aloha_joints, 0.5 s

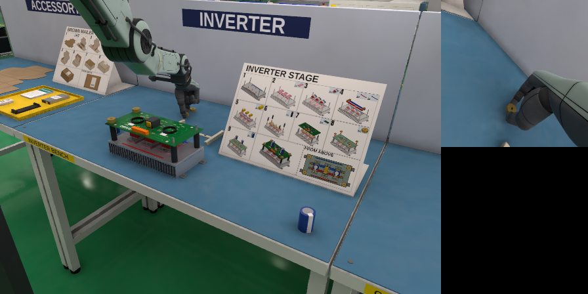R joints -32 36 38 0 -35 0, 683 397 21, 4 2 -100, 85 52 4, 8, tips 19 35 149, 21 73 151, 8 52 82, -13 49 73. Torso joints 763. Base. Camera -108 -586 517, 63 62 -46, 71 -71 0
[-0.556, 0.636, 0.657, -0.003, -0.604, 0.007, 0.07, 0.019, 0.035, 0.149, 0.021, 0.073, 0.151, 0.008, 0.052, 0.082, -0.013, 0.049, 0.073, 0.763, 0.000, 0.000, 0.000]

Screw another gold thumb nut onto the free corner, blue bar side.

[-0.543, 0.555, 0.860, 0.018, -0.725, -0.026, 0.00, 0.021, 0.048, 0.146, 0.023, 0.061, 0.147, 0.008, 0.053, 0.076, -0.013, 0.051, 0.068, 0.763, 0.000, 0.000, 0.000]
